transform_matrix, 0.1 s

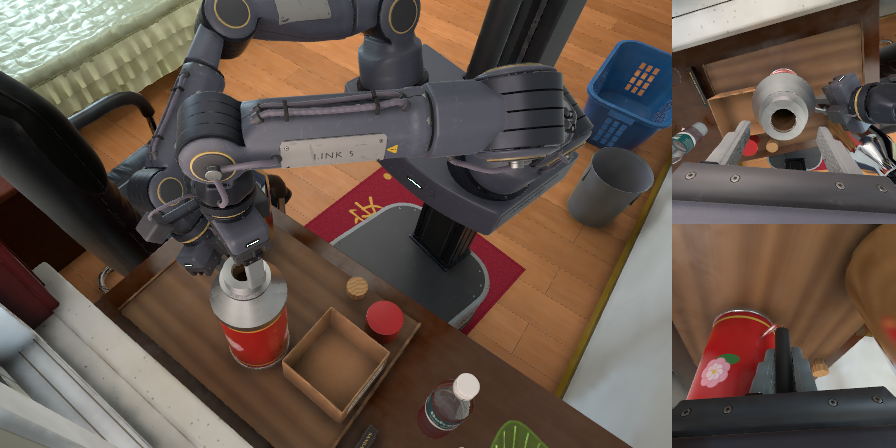R 568 13 111, -29 44 -85, -84 -54 0, 17. L 597 101 323, 0 0 -100, -8 -100 0, 78. Base. Camera 724 427 889, -38 -42 -82, -78 62 5
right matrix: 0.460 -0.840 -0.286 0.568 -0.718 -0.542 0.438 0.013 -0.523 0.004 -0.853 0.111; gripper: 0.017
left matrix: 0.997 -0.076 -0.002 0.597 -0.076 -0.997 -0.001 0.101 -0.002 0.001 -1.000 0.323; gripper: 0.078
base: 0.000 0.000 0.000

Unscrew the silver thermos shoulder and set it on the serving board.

right matrix: 0.460 -0.841 -0.284 0.569 -0.719 -0.540 0.437 0.013 -0.522 0.003 -0.853 0.110; gripper: 0.007
left matrix: 0.997 -0.075 -0.002 0.597 -0.075 -0.997 -0.001 0.102 -0.002 0.001 -1.000 0.306
